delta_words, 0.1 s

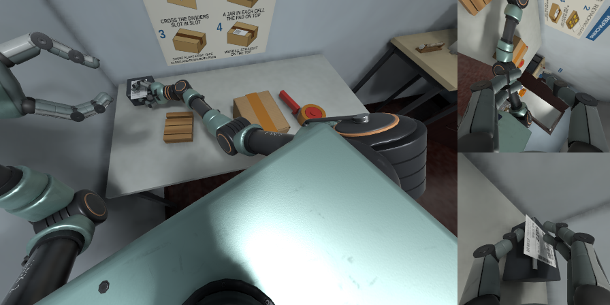R -403 507 536, -96 22 18, -11 -87 49, 30, tips 0 -24 145, 12 23 147, -12 23 147. L -236 188 230, 69 43 58, 7 -84 54, 40, tips 0 29 146, 12 -28 147, -12 -28 147. Base. Camera 589, 0 90 44, 100 0 0

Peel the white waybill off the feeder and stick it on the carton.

R right 0 tipaway 0 close 5t500504500i500496500m500495500 L right 0 open 1t500499500i500500500m500500500 B500500500
